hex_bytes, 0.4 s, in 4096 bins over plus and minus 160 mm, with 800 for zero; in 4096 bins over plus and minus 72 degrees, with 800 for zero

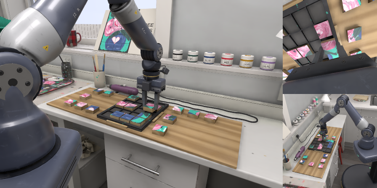R 43 319 715, 1 100 0, 85 0 -53, 44. Base. Camera 381, 0 35 94, 100 -1 0

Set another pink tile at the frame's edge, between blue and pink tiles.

81B7DB8998078037D2B0B800800800
